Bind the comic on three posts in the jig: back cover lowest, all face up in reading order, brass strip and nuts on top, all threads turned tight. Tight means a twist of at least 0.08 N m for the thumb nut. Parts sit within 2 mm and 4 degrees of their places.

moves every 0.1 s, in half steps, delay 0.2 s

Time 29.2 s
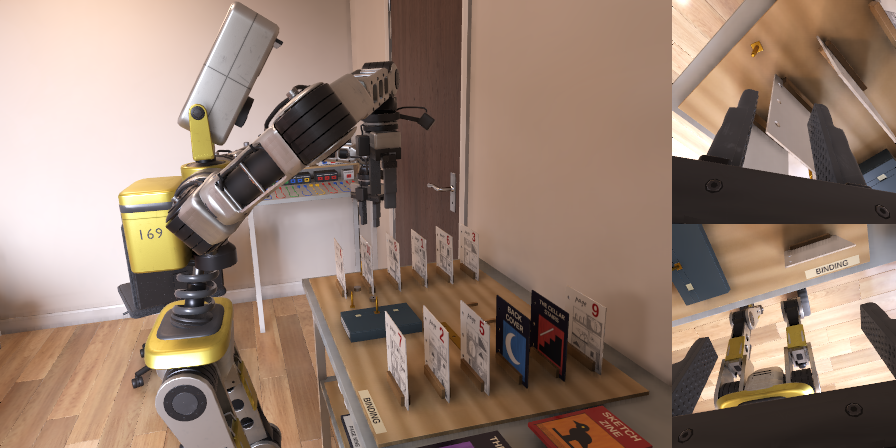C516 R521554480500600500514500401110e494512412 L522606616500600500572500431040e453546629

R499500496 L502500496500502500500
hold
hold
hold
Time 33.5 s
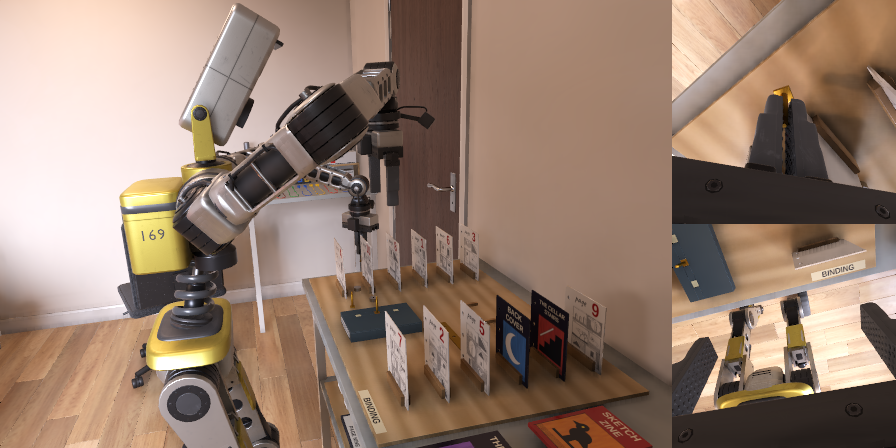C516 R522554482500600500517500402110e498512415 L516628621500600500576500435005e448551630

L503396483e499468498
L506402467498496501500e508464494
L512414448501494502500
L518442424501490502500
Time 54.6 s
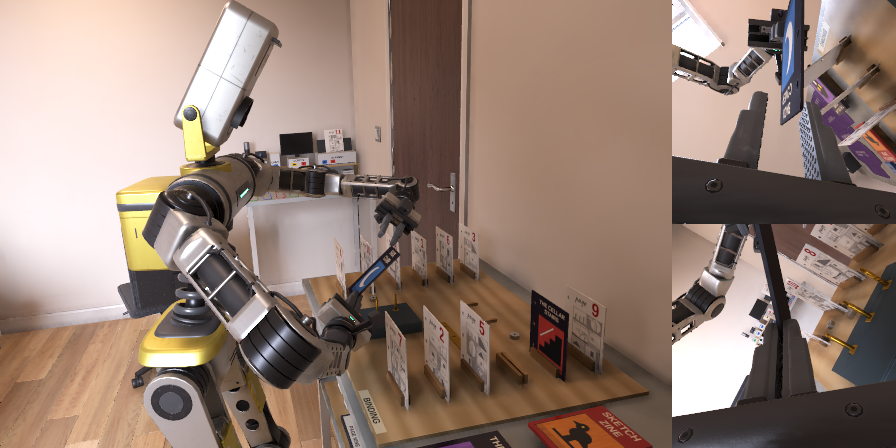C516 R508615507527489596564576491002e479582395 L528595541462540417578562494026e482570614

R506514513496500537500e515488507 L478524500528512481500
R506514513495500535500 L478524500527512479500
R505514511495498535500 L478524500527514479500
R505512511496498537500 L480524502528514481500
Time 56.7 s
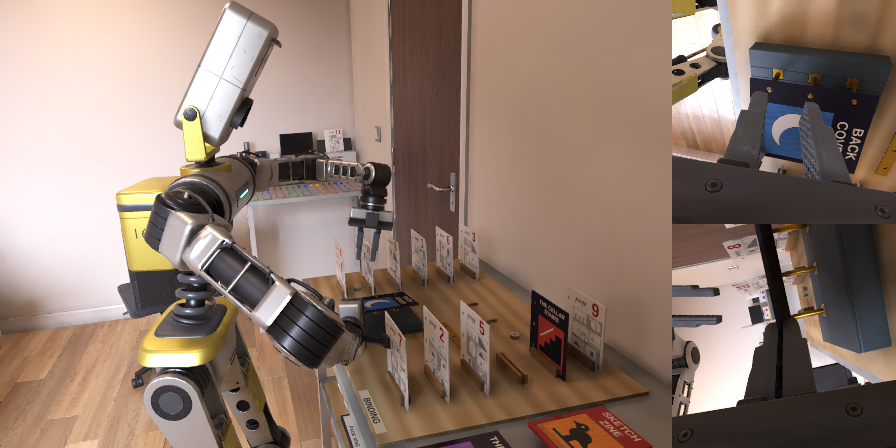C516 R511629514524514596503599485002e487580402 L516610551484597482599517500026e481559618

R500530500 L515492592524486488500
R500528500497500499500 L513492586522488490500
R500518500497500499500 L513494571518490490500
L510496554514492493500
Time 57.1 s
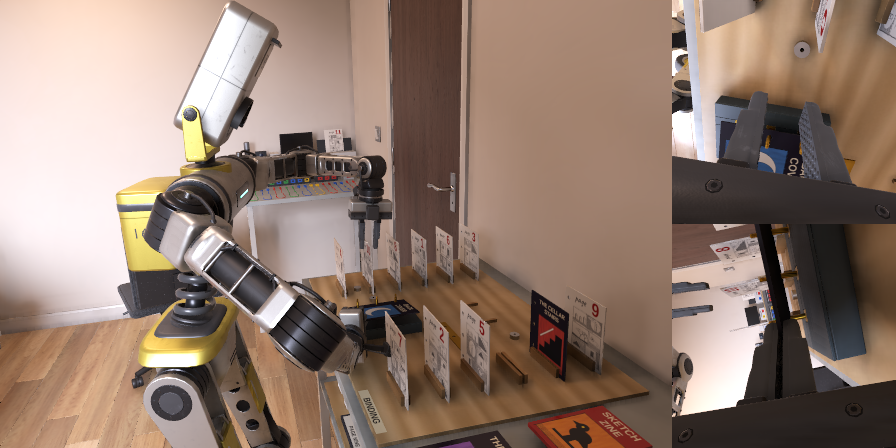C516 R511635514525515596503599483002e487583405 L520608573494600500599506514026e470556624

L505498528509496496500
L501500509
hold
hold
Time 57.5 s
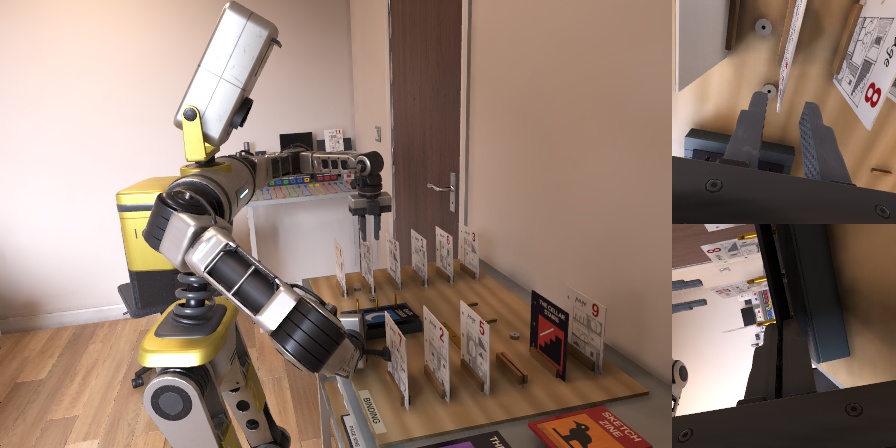C516 R511637514525516596503598482002e487583405 L521607583498600509598500519026e468556626

hold
R500500500500500500540 L499512498
R500500500500500500540 L497526499501500497500
R500500500500500500526 L497534499
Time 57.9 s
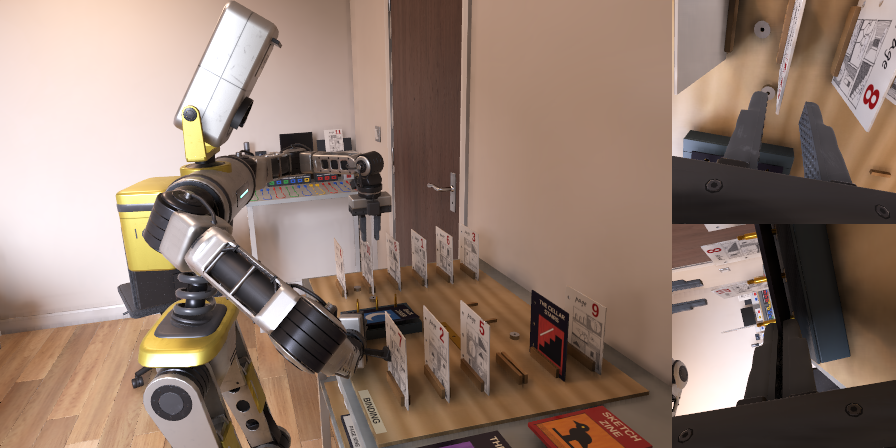C516 R511637514525516596503598482004e487583405 L521608583498600509598500519026e468556626

L497534499501500497500
L497530499
L500522500
L500510500
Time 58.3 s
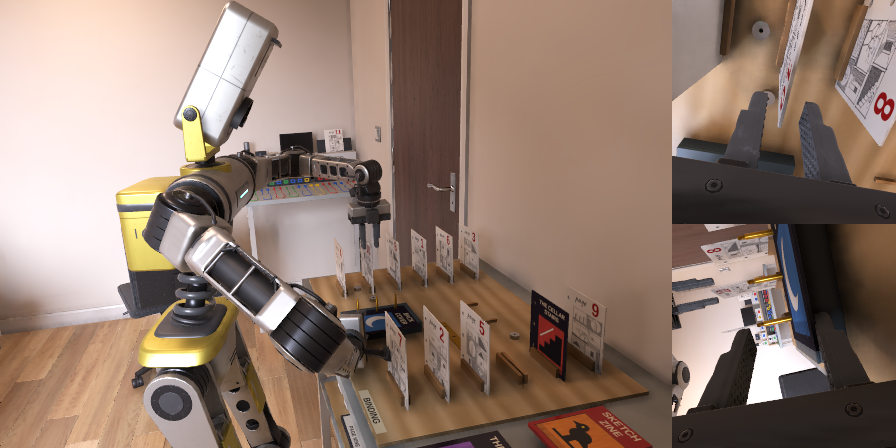C516 R511637514524516596503598482045e487583405 L521615583500600509598498519026e467557626

hold
L500500500
L500500500500500500474
hold
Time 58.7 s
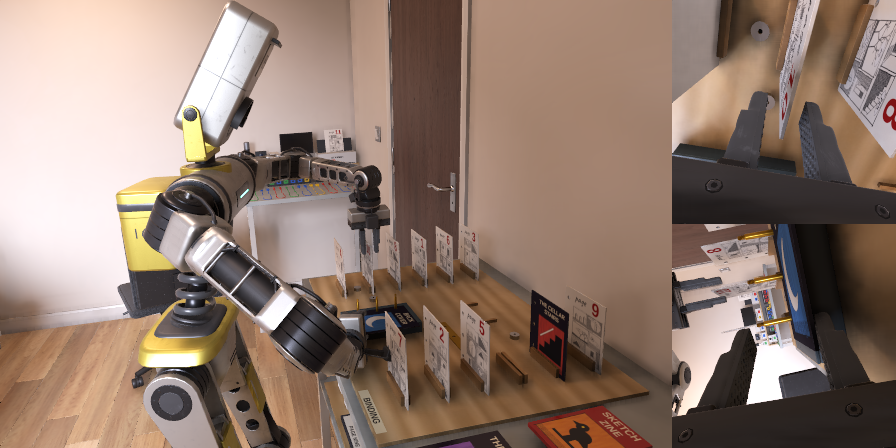C516 R511637514525516596503598482045e487583405 L521617583500600509598498519026e467558626

L500500500
hold
R499498496e506490501 L500498500
R501496480e503480491 L500482500
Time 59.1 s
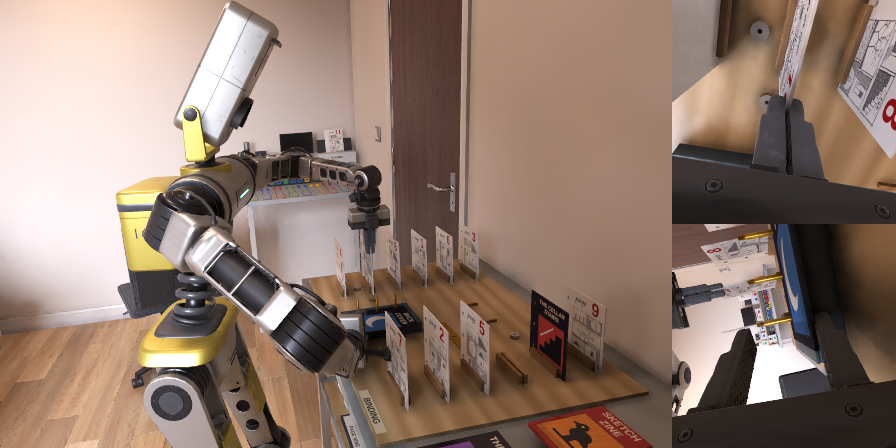C516 R511637514525516596503598482045e487583405 L521617583501600509598498519001e467558626

R500492466501500497500e495478479 L499462496
R498484465501500487500e486486473 L500450476496502505500
R493478473503500476500 L499450450495506513500e544490479
R493476486503500469500 L500460427494508519500e563490468
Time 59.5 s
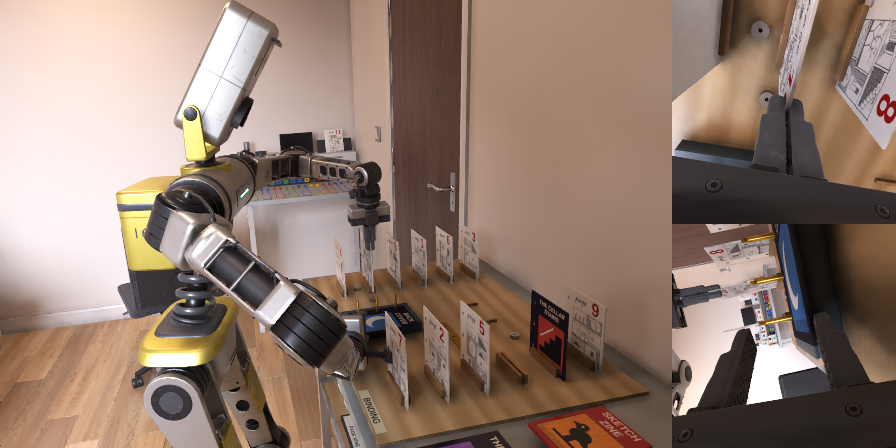C516 R511635509525516596506598482045e486580402 L521611582500600509598498519001e468556625

R491476494503500466481 L501472410492510523500e577496454
R491476497504500463500 L500476402490510524500e579500445
R492474498504500463500 L499474401490510524500
R491474497505500465500 L499474401492510523500
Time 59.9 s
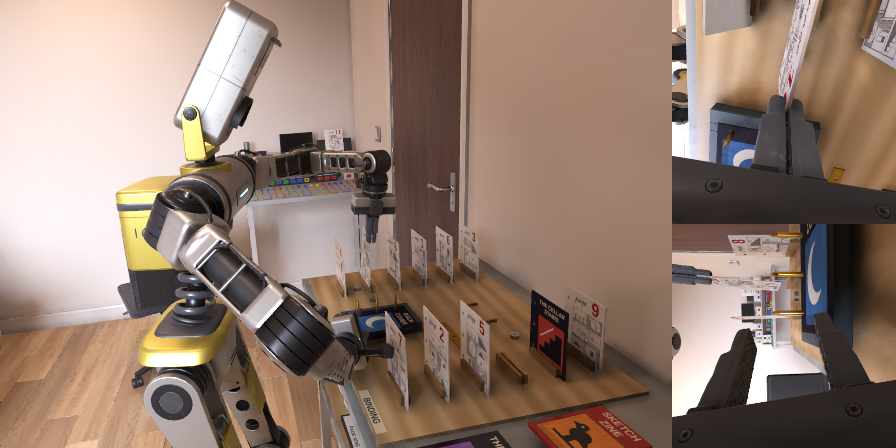C516 R509631506527509596525595484034e483580399 L521604568488599504598512513001e479555619

R491474497505500465500 L499474401490510524500e565482433
R491474497504500463500 L500474402490510524500e560468429
R491474497502500464500e496500498 L500472405490510524500e554472424
R489476498502500464500e491504494 L499474403490510524500e548482418
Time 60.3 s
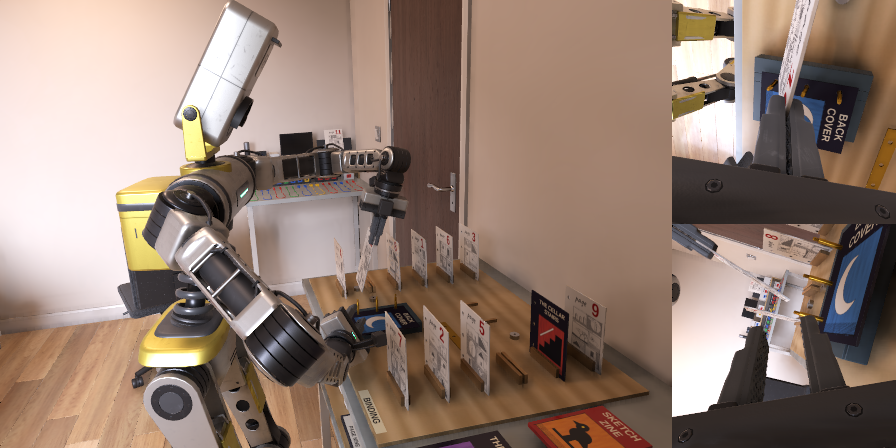C516 R507624505528497596554583487026e479583396 L520598543467595498595533503001e498552601

R489476498505500465500 L500476405490510521500e541482418
R489474498505500465500 L500476420491508518500e530482428
R491476501503500466500 L499482440493506515500
R495478518503500476500 L500492466497504509500
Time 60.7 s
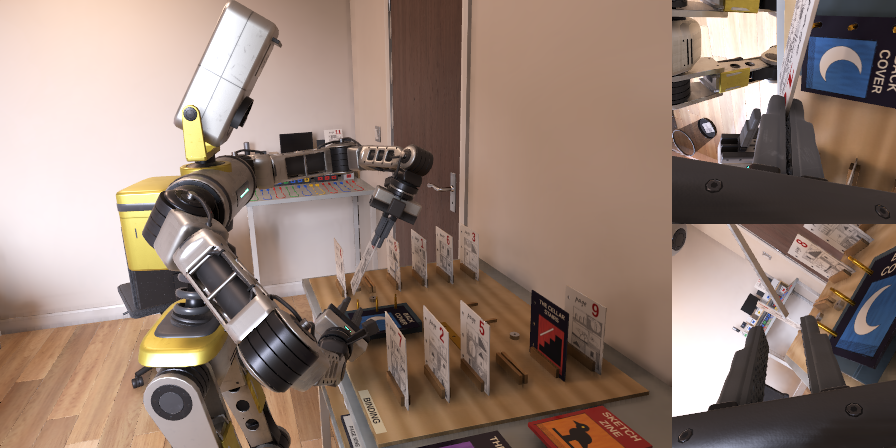C516 R505619505526486596574566489026e478583395 L520592522451587495587548493001e508547583

R504480534503500486500
R507486541500500493500 L500500500
R508492536
R505496521
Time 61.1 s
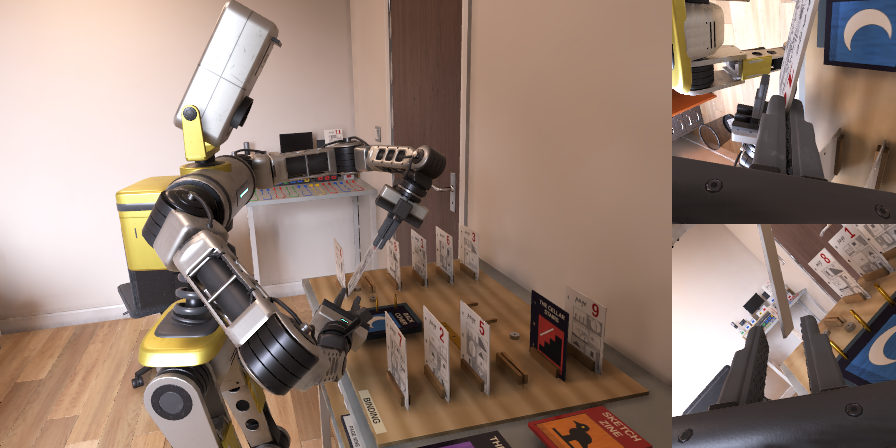C516 R505614509524481595584553490026e479586398 L520590516446584495584553490001e509548578

hold
hold
R501500497500500500474
hold
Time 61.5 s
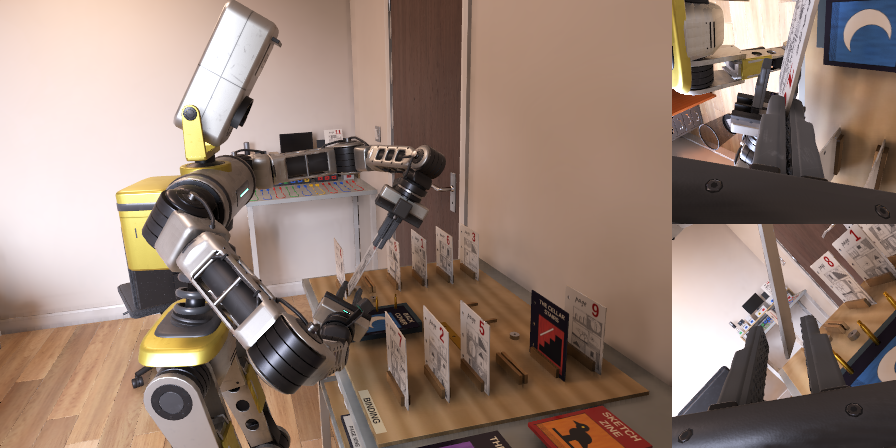C516 R505613513524481595584553490026e480587400 L520590516446584494584553490001e509548578

hold
hold
R498500501
hold
hold
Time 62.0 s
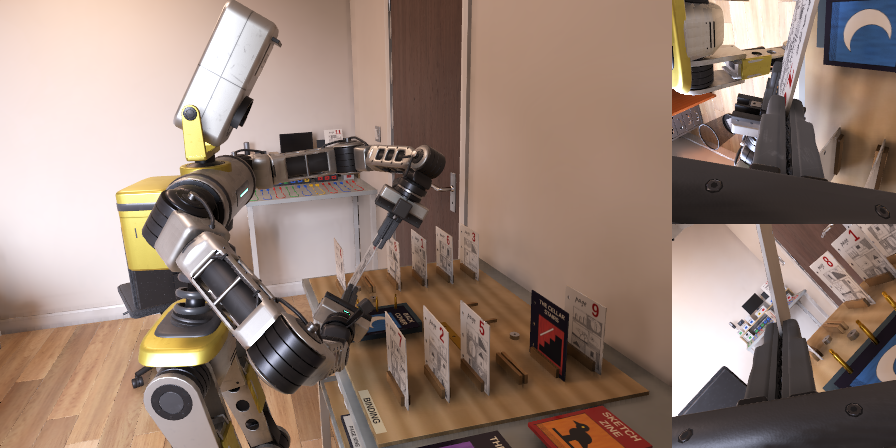C516 R505613513524481595584553490001e480587400 L520590516446584494584553490001e509548579

L500500500500500500525
hold
hold
hold
L503496501
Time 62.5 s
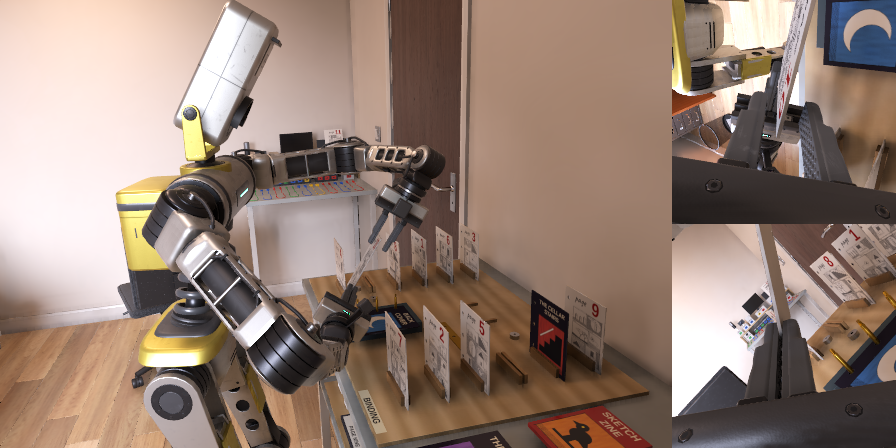C516 R505613513524481595584553490001e480587400 L520590516446584494584553490026e509548579

L508488502e501486494
L513480501e500476493
L516474501e499470491
R502502499500500507500 L519472506499500498500
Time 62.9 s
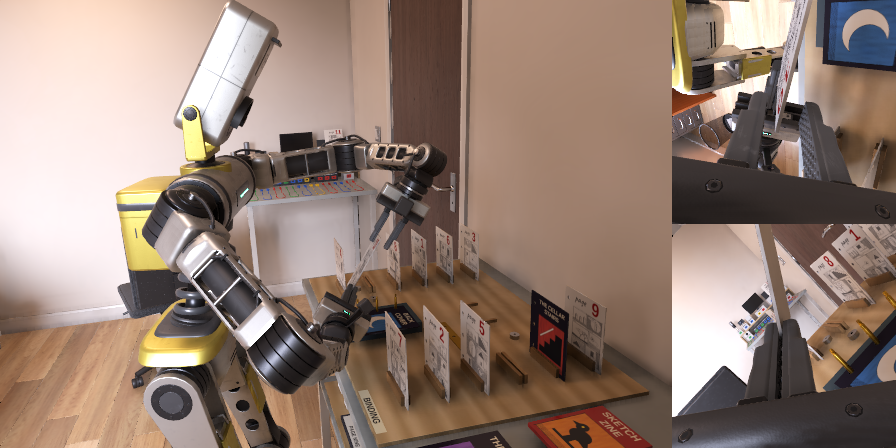C516 R505613513523481595584553490001e480587400 L522588516446584494584553490026e509546578

R504504499500500517500 L519472514497498495500
R507508500498500526500 L512490524497498492500e488476525
R508510502497498534500 L497518531495496489500e483484546
R508512502496498537500 L486536532494496487500
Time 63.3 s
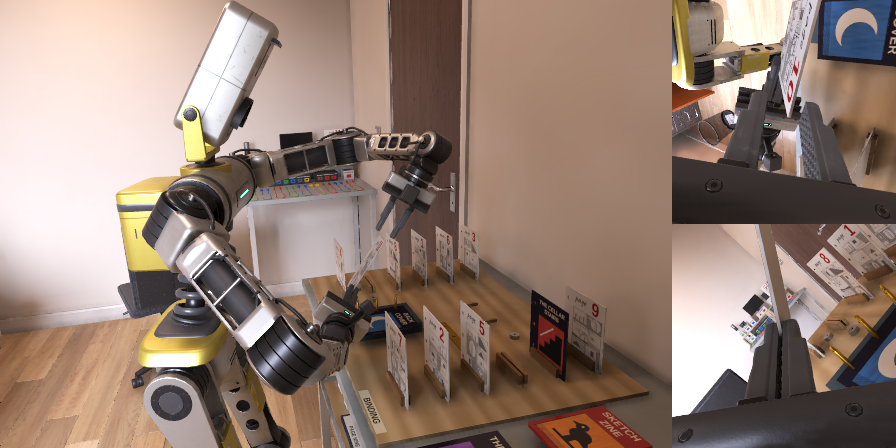C516 R506614513525483595579560490001e480587400 L525583518448585493585551490026e509541578

R508512502496500537500 L482542534494496487500
R508512502499500537500 L482544534494496487500
R507512500499500537500 L482542534494496487500
R506512501497500538500e513482501 L482542534494496487500
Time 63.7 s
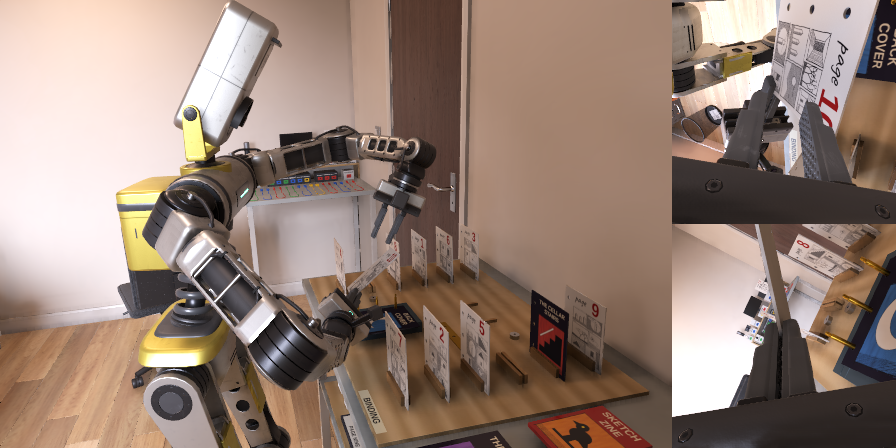C516 R508617513528494596557581488001e481585399 L522592526458590487591541490026e503542592

R506510501496498537500e514480503 L482542534494496487500
R507510503496498537500e511484502 L482540534494496487500e463526552
R507512500497500538500e511486502 L482540534494496487500
R506512501498500536500 L484538530494496487500
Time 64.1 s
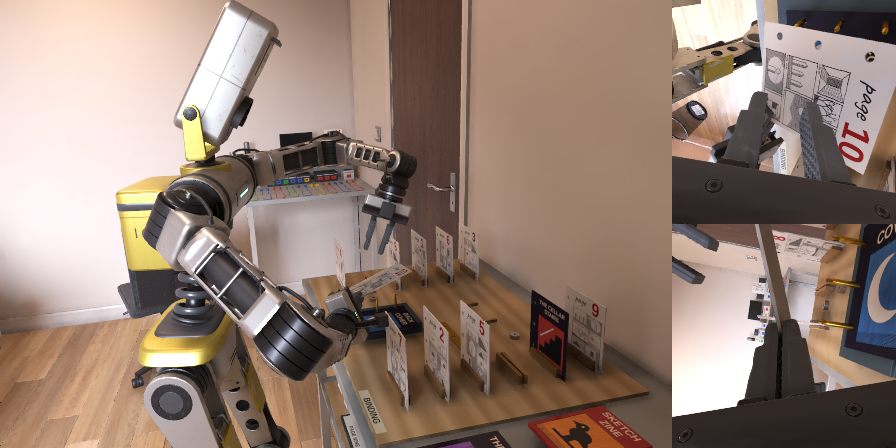C516 R510619514527505596532594487001e483581399 L518601534468593481595531491026e495547604

R506512501498500533500 L487532526495496489500
R506516501498500528500 L489526522496496491500
R503526501498498518500 L491522518497498492500
R502524499500498507500 L494516512
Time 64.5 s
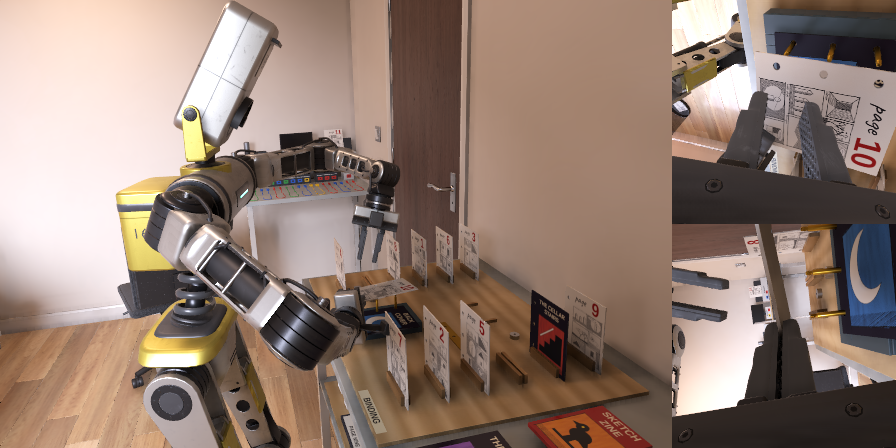C516 R511622514526512596509598485001e485579400 L515608539476594477597523493026e489550611

R502512499499500503500 L496506505
hold
hold
hold
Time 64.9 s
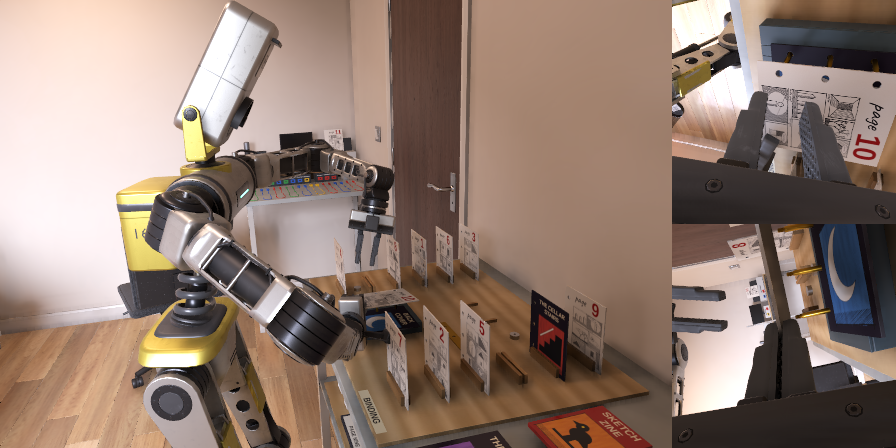C516 R511626514524514596503599484001e487578402 L514610542478594476598521493026e486551615

R500508500
R500516500
R501518502
R499518503
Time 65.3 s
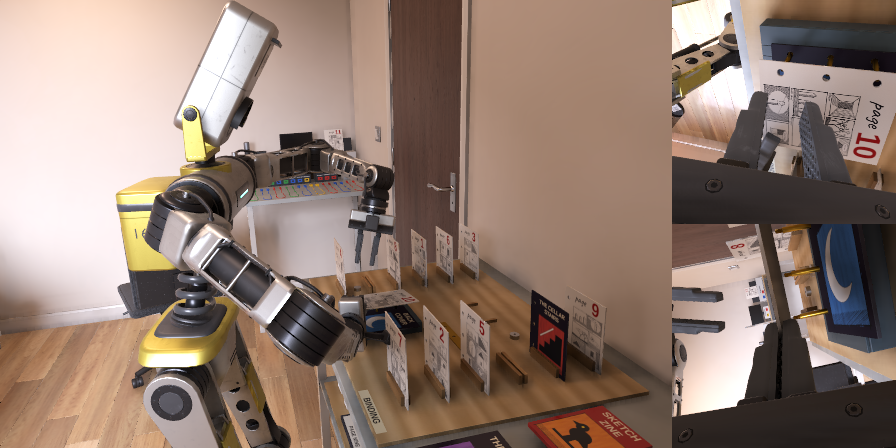C516 R511628514524515596503599484001e487579402 L514610542478594476598521493026e486551614

R498524501
R499528498
R502530499
R500528500
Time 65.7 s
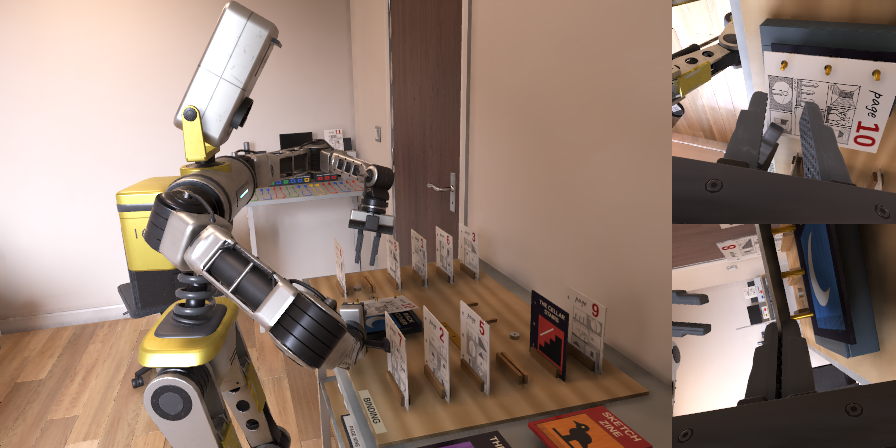C516 R511632514524514596503599484001e488581404 L514610542478594476598521493026e486551615

R500516500
R500506500
hold
hold
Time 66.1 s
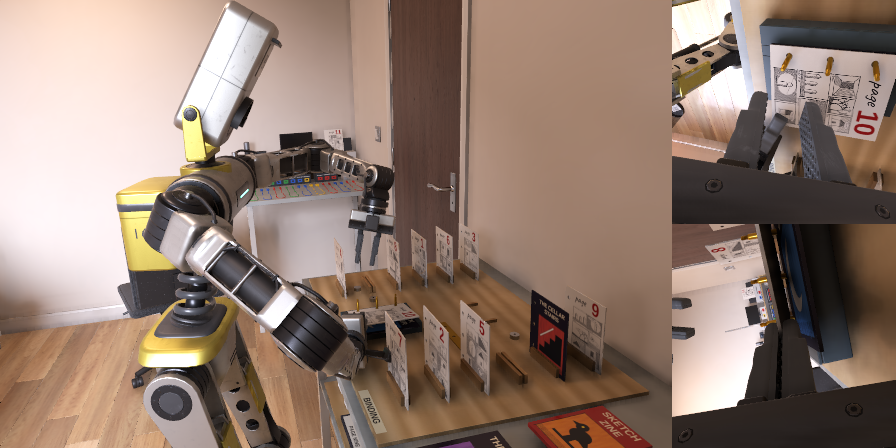C516 R511636514524514596503599484001e488583406 L514610542478594476598521493026e486551614

R500500500499500498513 L509498523499492498500
L517494549499484496500
L526488572498478494500
R501498497 L533486589498474494500
R500496483 L534486598500470493500
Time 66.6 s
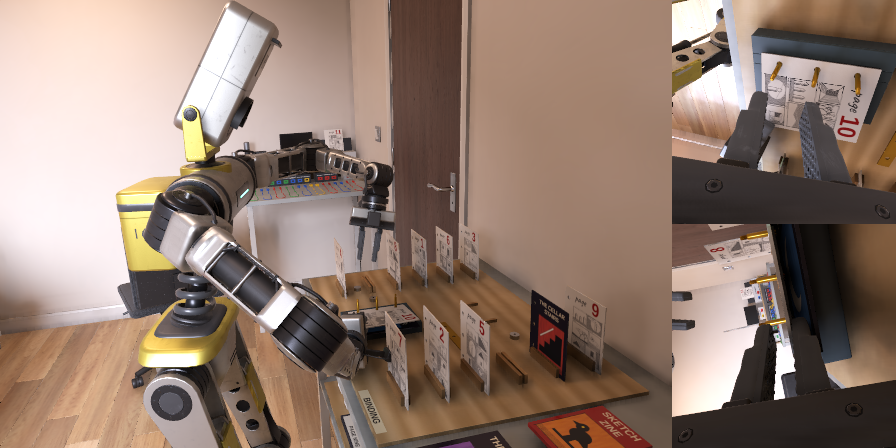C516 R511636514524515596504599484014e488583406 L517609549482595474598519501026e482551618

R499494467 L535486600500468493500
R497486461502502492500 L535486600500470493500
R497478463504502481500 L535488600500470493500
R492474471502500472500e483490475 L535492600500470493500
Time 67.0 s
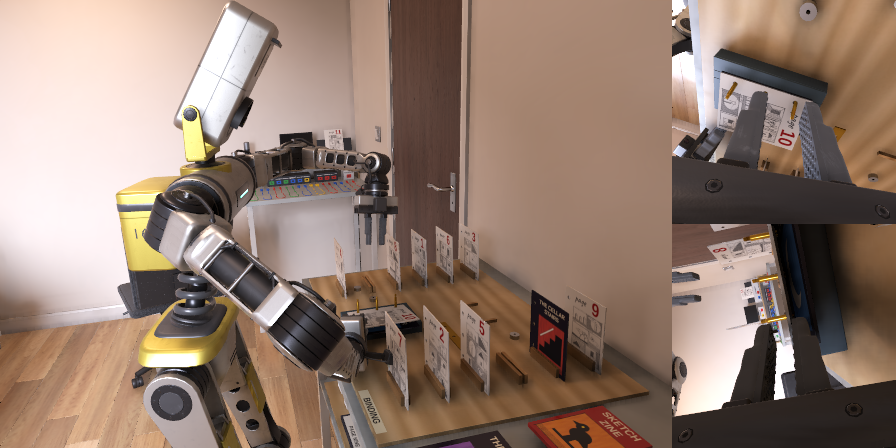C516 R511635508525514596506599484014e486581401 L525605573495595469596513526026e466551627

R491472480504500468500 L536494601499468491500
R491472484504500468500 L537494603499468491500
R491472484503502466512 L535496603500470493500e482496503
R490470485505502465500 L536500601500470493500e491496501
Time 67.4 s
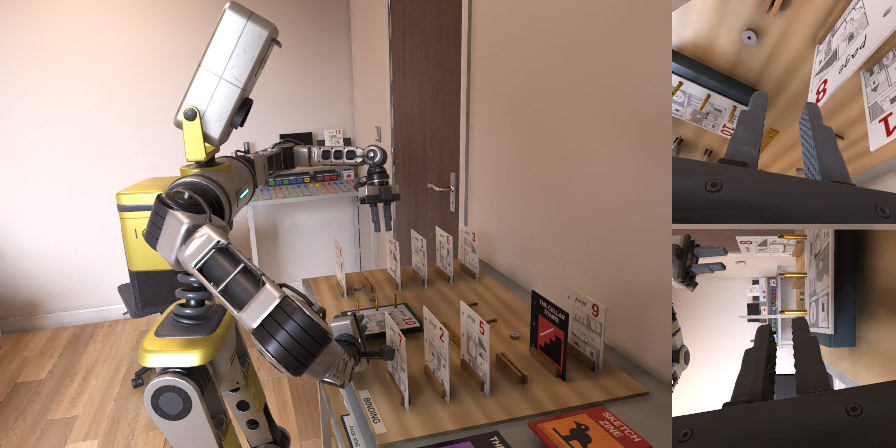C516 R509630503527506596525596487014e483579397 L532604593507595469589509545026e460552629

R489472484506502467500 L537502603499468491500e497498499
R489472484504500468500 L536504604500468493500e503502498
R489472484503500466500 L536504604500470493500e511502495
R490472485503502466500 L536508601500470493500e520502494
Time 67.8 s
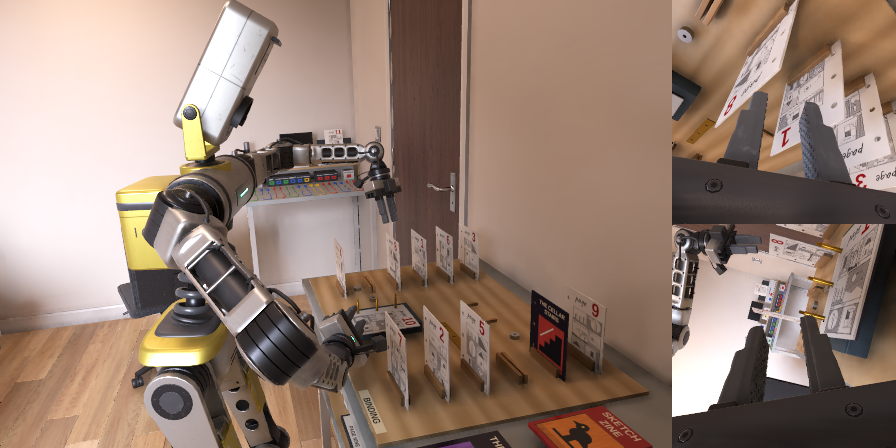C516 R507622499529495596552585489026e477579393 L541604618520594471574505567026e458551629

R490472485504502468500 L536510601500470493500e529502489
R491476487503500473500 L535510600500470493500e537504487
R493482490504500481500 L533510594500470493500e546504483
R497490495502500489500 L528510576500476493500
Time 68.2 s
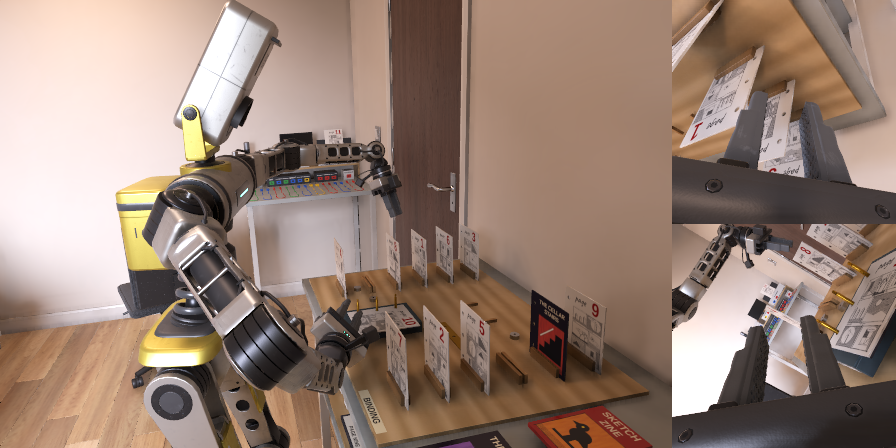C516 R504617496527486595570570491026e474579390 L549606641531592476557502582026e464552627

L522506556501484494500
L512504528501492497500
L505502507
hold
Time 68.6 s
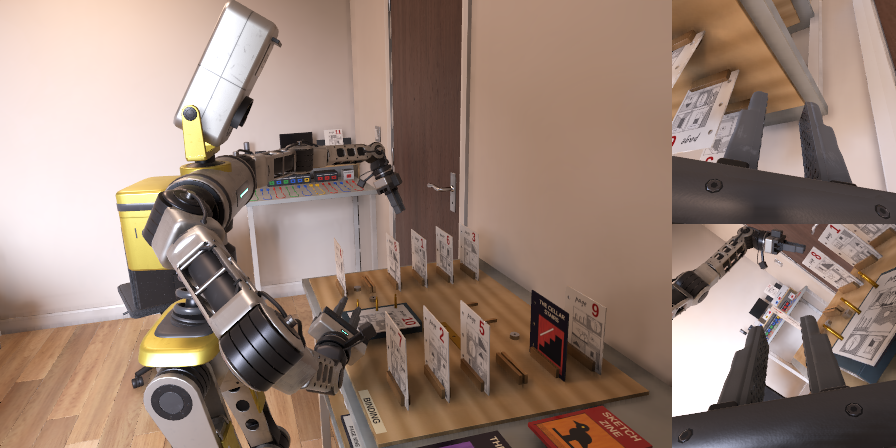C516 R504615495526483595574567491026e474578390 L553607654538590480546500589026e473553623

hold
B500500498
B500500491
L500500500 B500500481
B500500470
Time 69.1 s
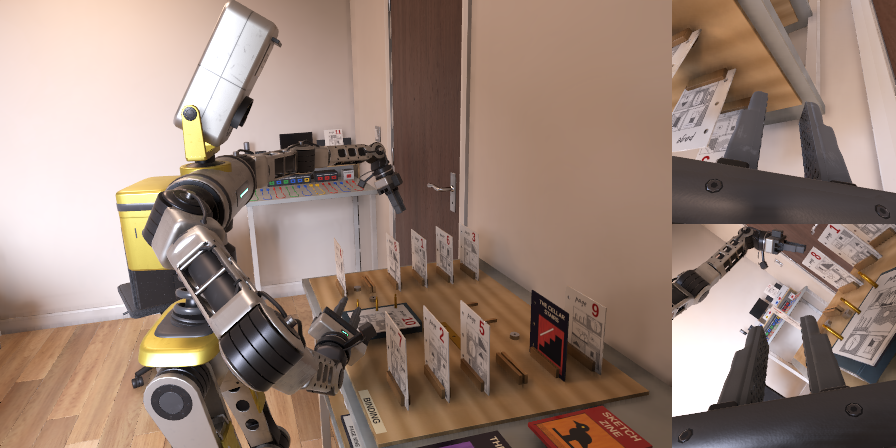C516 R504615495527483595574567491026e474579390 L553607653538590480546500589026e474553623

R501500497 L503500498 B500500461
B500500452
B500500444
L501500497 B500500437
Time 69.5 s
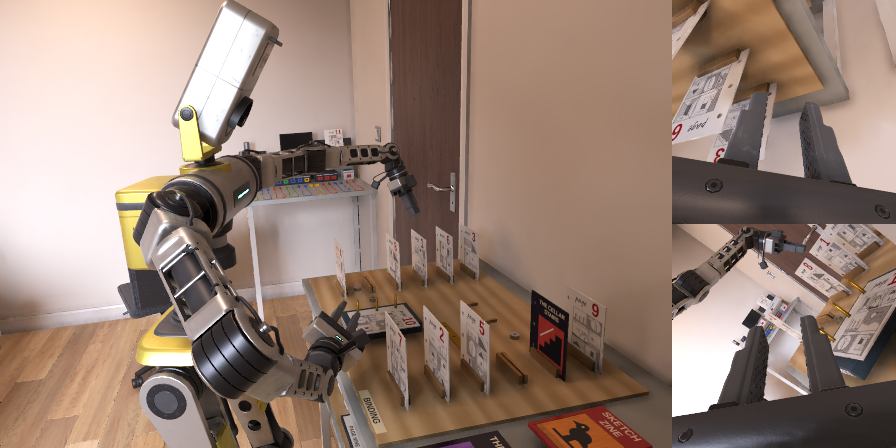C516 R503615487536484592572567483026e459578384 L569607639536590476555500584026e488553615

R499500498 B500500432
B500500427
B500500424
L502498499 B500500422
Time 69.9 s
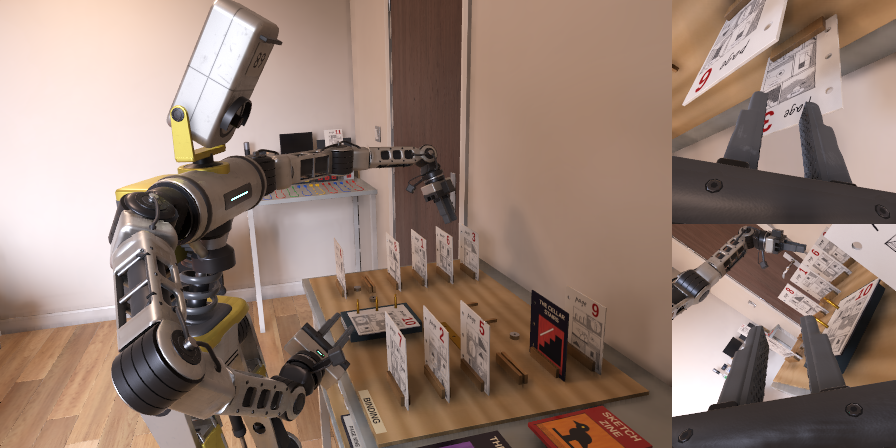C516 R498615471554484583568567469026e434578379 L593607607530591470570500571026e510553600

B500500421
B500500422
B500500424
B500500427
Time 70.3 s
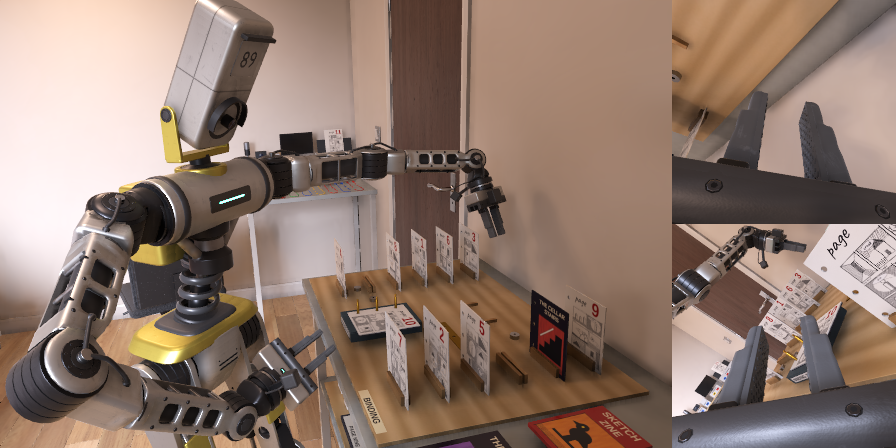C516 R488615454572484567558567454026e404578380 L613607563522591464585500552026e531553576

B500500432
B500500438
L499500503 B500500445
B500500453
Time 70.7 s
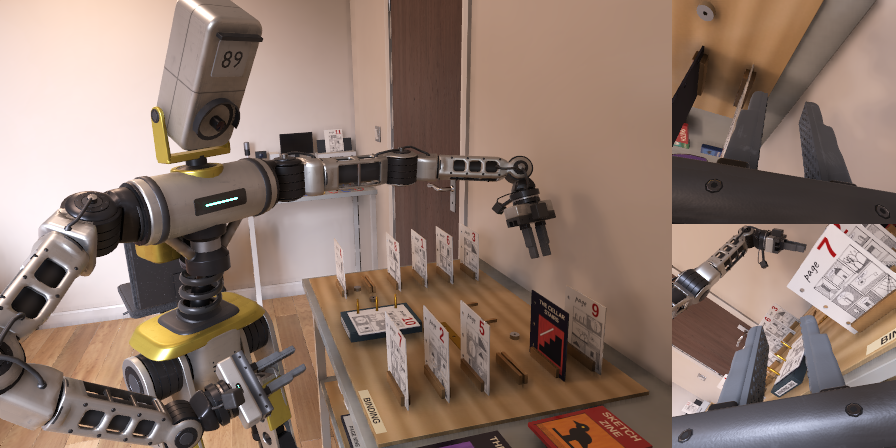C516 R478615442584484552548567444026e384578385 L621607525515591460594500535026e542553557

R501500502 B500500461
B500500470
L501502502 B500500481
L501502504 B500500491
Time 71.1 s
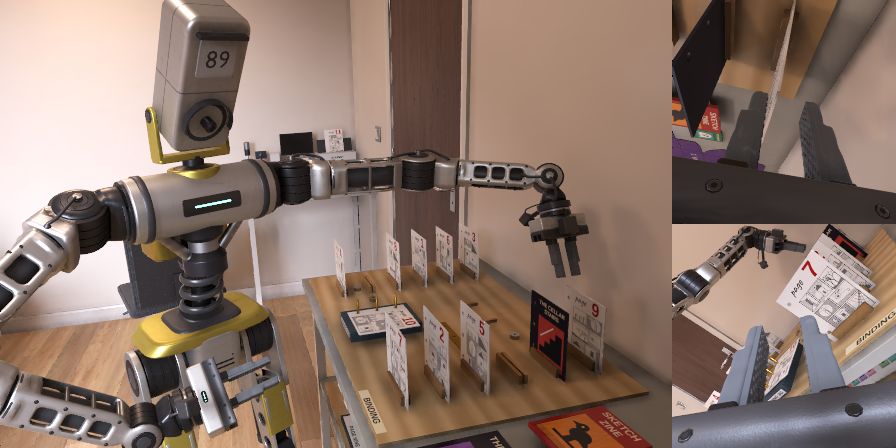C516 R468615435591484539539567437026e367578392 L622607496508591458598500520026e549553539

R503500501 L501500504
hold
R500500500
hold
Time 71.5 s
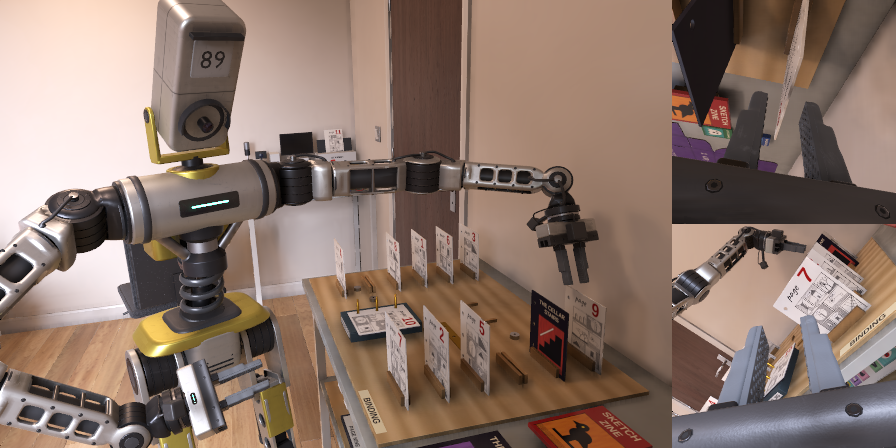C516 R466615433592483536537567436026e363578394 L622607489507591458599500517026e550553534

hold
L500512510502498499500
L500524517501498497500
L500532522501498497500
L499534520501496497500
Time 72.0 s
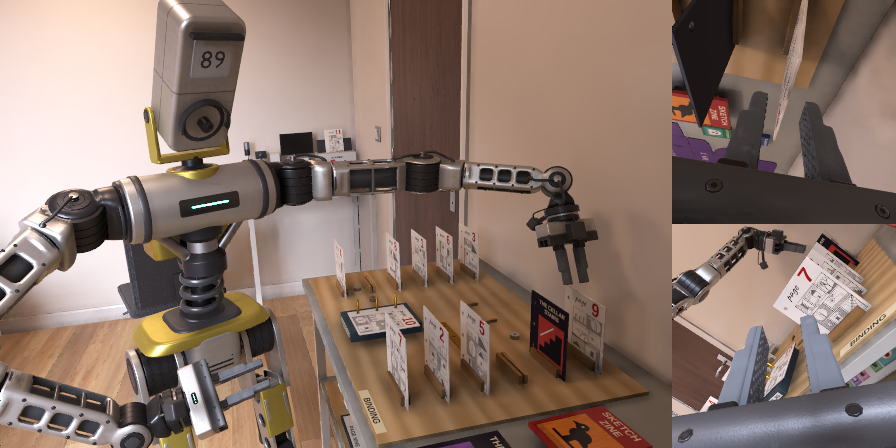C516 R466615433592483536537567436026e363578394 L622608490508591458598500517026e550553535

L499530513
L501524504
hold
hold
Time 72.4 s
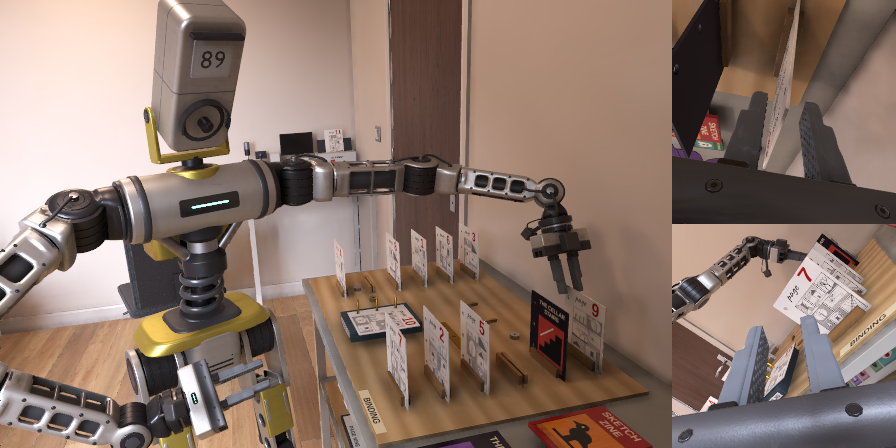C516 R466615434592484536537567436026e363578394 L622616494510591459598498519026e549556539

L500500500
L500500500500500500474
hold
hold
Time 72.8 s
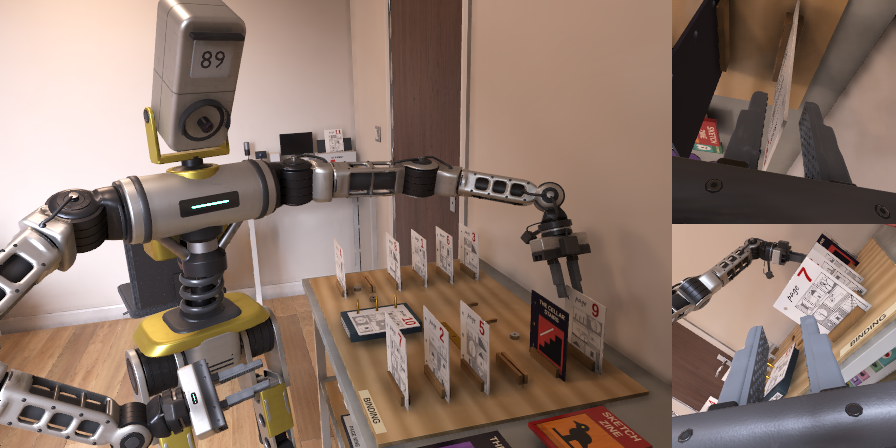C516 R466615434592483536537567436026e363578394 L622617494510591459598498519021e549556539

hold
L500488500
L500468500
L500442500
